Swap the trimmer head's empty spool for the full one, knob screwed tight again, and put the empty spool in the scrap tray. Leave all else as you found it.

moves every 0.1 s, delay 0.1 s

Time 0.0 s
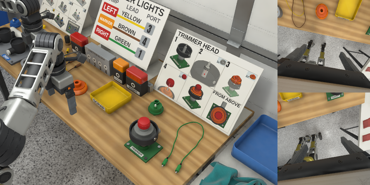C542 R440666424500600500570500429110e425631356 L407671490500600500570500429110e346630526

hold
B500500504
B500500515
B500500529
R500500501 B500500542
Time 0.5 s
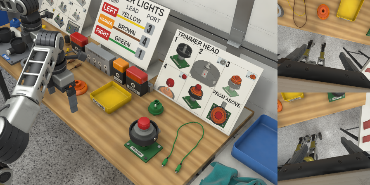C542 R440666427500600500572500431110e426631358 L405671492500600500572500431110e344630527

L499500501 B500500553
R500500501 L499500501 B500500563
B500500569
B500500572
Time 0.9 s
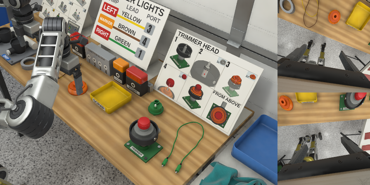C542 R440666448500600500583500444110e437631375 L393671505500600500583500444110e329630529

B500500572
B500500569
B500500562
B500500554
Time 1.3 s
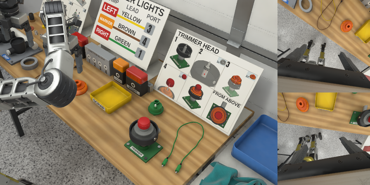C542 R432666475500600500594500466110e448630407 L374671520500600500594500465110e303630527

B500500543
B500500530
B500500516
R501500499 L501500499
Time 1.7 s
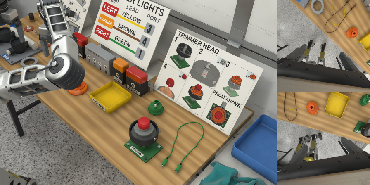C542 R428666485500600500597500475110e449630418 L365671524500600500597500475110e295630525

hold
R500500499 L501500500
hold
hold
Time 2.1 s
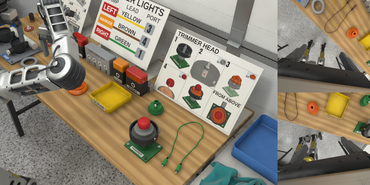C542 R428666485500600500597500475110e450631419 L365671524500600500597500475110e294630524

hold
R507502496500510500500
R514505492500522500495
R520507489500532500500e502514486
R524508486500539500496e499511481
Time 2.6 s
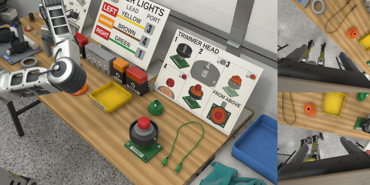C542 R431667483500600500592500460105e451634417 L365671524500600500597500475110e294630524

R525508485500542500500e496505478
R526509485500542500496e488487474
R526509485500542500500e480471473
R527509484499542500497e480473477
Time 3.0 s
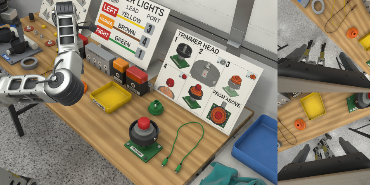C542 R442671477500600500551501414097e448635407 L365671524500600500597500475110e294630524

R527509484499542500500
R526509484500542499496
R526509484500542499500
R526508485500542500497
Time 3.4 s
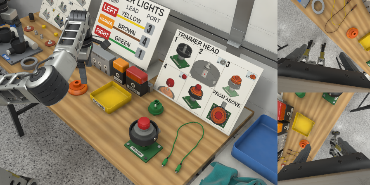C542 R454675470500600500488500401090e441626399 L365671524500600500597500475110e294630524

R527508485500542500500
R527509485499542500496
R526509485499542500500
R526509485500542499497
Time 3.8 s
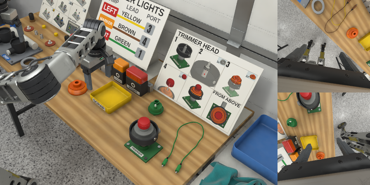C542 R465679463499600500431499428083e438623397 L365671524500600500597500475110e294630524

R526509485500542499500
R526509485500542500496
R526509485500543500500
R526508485499543499497
